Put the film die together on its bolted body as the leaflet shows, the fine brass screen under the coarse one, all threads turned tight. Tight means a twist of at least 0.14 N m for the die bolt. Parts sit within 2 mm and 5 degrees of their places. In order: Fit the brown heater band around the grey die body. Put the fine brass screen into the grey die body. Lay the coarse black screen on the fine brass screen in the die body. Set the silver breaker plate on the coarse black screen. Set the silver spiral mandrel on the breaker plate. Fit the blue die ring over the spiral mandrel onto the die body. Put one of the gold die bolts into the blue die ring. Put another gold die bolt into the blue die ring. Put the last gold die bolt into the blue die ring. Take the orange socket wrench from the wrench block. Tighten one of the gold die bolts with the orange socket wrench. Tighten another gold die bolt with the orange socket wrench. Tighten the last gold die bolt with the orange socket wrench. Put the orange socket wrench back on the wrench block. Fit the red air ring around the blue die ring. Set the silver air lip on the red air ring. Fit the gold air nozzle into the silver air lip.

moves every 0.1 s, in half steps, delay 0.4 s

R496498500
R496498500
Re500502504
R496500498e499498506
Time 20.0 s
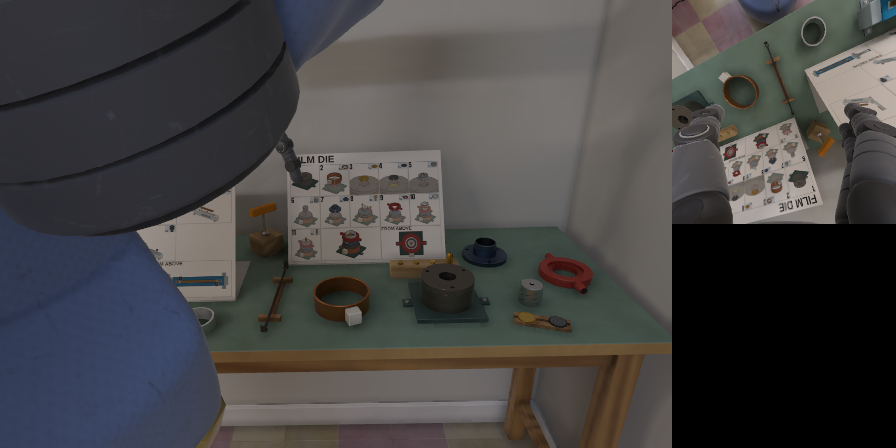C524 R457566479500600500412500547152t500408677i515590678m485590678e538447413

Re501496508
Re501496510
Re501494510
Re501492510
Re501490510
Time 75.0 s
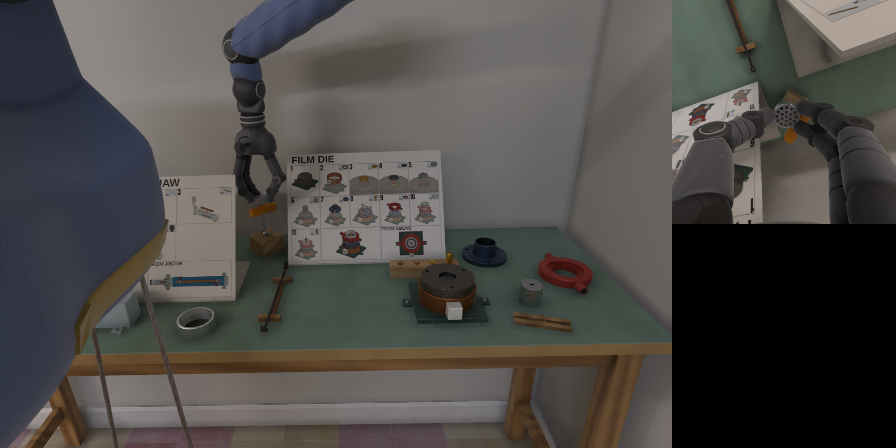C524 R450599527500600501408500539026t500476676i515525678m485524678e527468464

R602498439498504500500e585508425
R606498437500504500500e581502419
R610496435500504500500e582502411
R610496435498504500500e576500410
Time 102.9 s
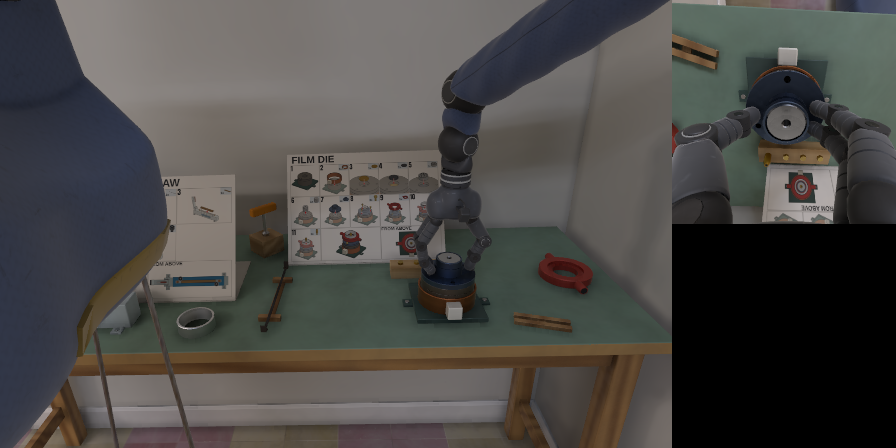C524 R557620469500600500400500503065t500456677i515543678m485543678e596477384

R498462500
R498456500
R496462498
R496470498
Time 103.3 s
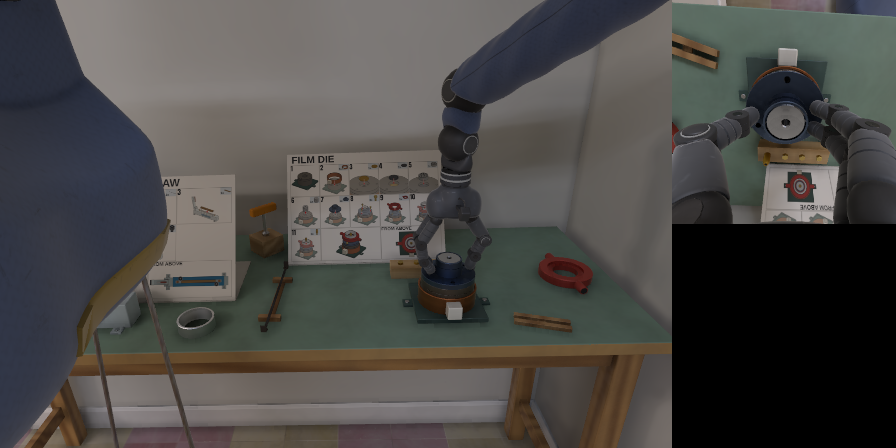C524 R557618469500600500400500502065t500455677i515543678m485543678e596477384

R498480498
hold
hold
hold
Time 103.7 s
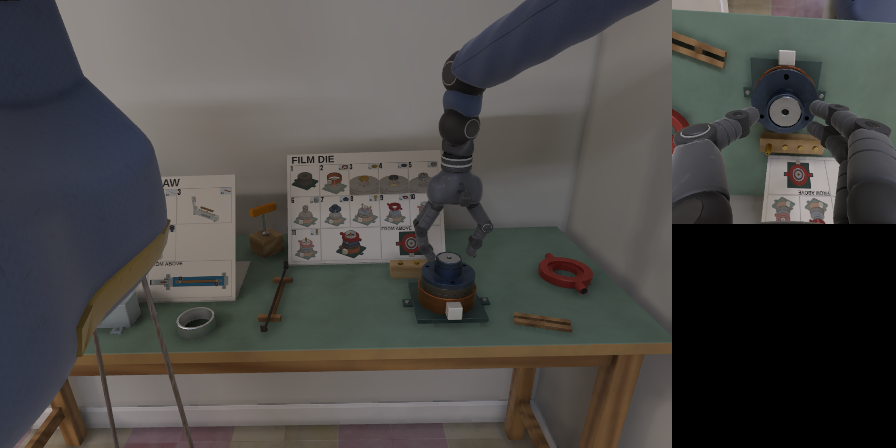C524 R557610469500600500400500502065t500455677i515543678m485543678e597474381

R496496498t500497501i500502501m500503501
Rt500486504i500514503m500514503
Rt500473504i500524503m500530503
Rt500464501i500538500m500535501
Rt500467497i500535497m500533497
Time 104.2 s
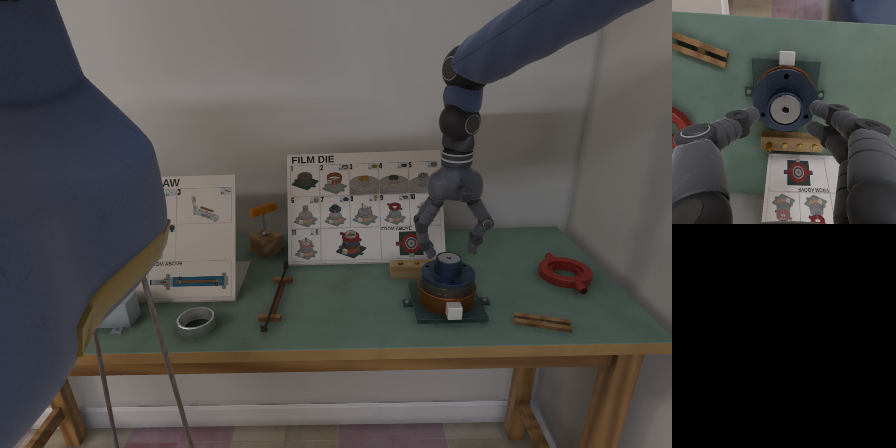C524 R557610469500600500400500502066t500455677i515543678m485543678e597474381

Rt500481497
Rt500489496
Rt500494498
Rt500497498
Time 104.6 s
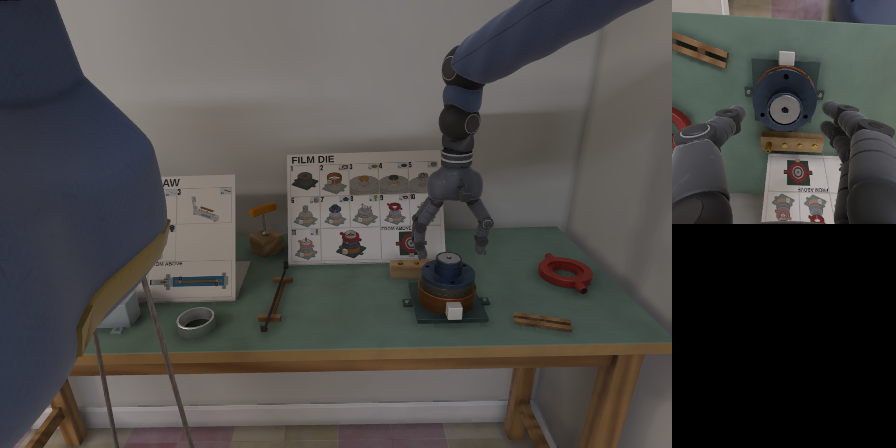C524 R557610469500600500400500502116t500430681i515567682m485570682e597474381

R496496502500498500500t500508500i500492500m500492500
R491498509500494500500t500513501i500488500m500489500
R487500515500490500500t500512500m500489499
R487500515500488500500t500509499i500491499m500490499
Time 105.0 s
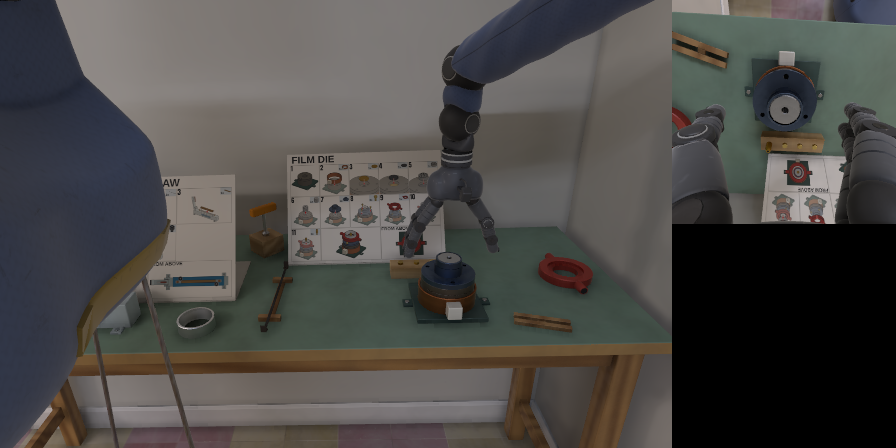C524 R557610469500600500400500502152t500407676i515590679m485590678e597474381

R487500515500488498500t500507499i500490499m500489499
R487500515500490498500t500506500i500490500m500488500
R487500515500490500500t500506500i500489500m500488500
R487498513502490500500t500507500i500488500m500487500
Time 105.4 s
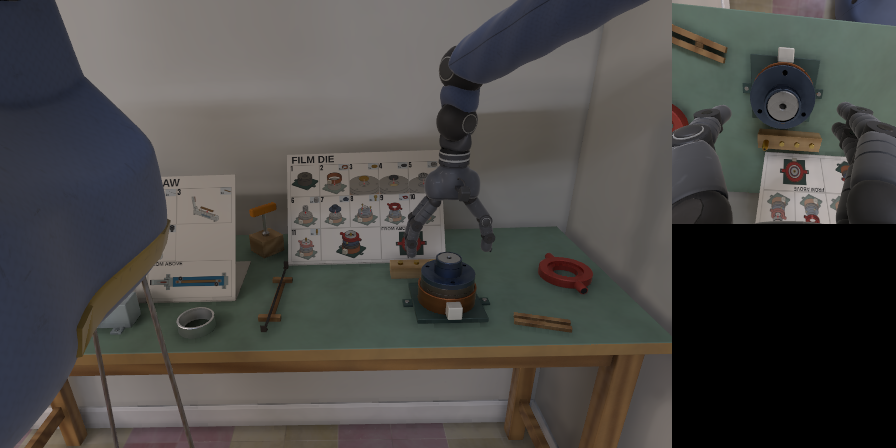C524 R555610471500600500400500497135t500420677i515578679m485578678e596474384

R487498515502488500500t500508500i500489500m500488500
R487500515500488500500t500508500i500489500m500488500
R487500515500490500500t500508500i500488500m500488498
R487500515500490500500t500509500i500488498m500488493
